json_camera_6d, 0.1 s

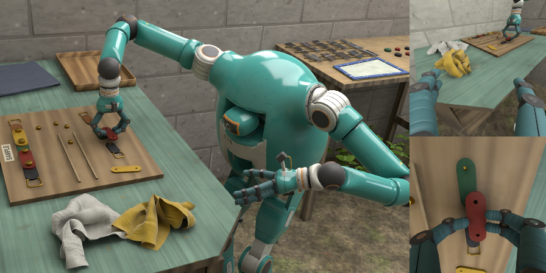R -319 -8 1660, -8 88 47, 84 -20 50, 25, tips 0 -23 130, 12 19 131, -12 19 131. L 107 132 1345, -95 13 29, 22 -37 90, 126, tips 0 75 145, 12 -74 147, -12 -74 147. Base. Camera 850, 9 -88 -48
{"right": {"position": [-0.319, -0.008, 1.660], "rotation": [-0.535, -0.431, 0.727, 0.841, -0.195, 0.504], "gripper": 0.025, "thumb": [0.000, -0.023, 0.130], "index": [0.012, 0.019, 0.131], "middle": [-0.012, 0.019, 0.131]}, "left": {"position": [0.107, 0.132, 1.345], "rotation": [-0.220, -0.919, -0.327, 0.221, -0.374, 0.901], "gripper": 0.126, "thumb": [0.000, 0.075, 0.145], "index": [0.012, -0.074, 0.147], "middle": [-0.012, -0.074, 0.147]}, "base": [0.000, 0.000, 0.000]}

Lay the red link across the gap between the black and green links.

{"right": {"position": [-0.328, -0.002, 1.652], "rotation": [-0.534, -0.432, 0.727, 0.842, -0.194, 0.504], "gripper": 0.010, "thumb": [0.000, -0.019, 0.128], "index": [0.012, 0.016, 0.130], "middle": [-0.012, 0.016, 0.130]}, "left": {"position": [0.107, 0.132, 1.345], "rotation": [-0.220, -0.919, -0.327, 0.222, -0.374, 0.901], "gripper": 0.126, "thumb": [0.000, 0.075, 0.145], "index": [0.012, -0.074, 0.147], "middle": [-0.012, -0.074, 0.147]}, "base": [0.000, 0.000, 0.000]}
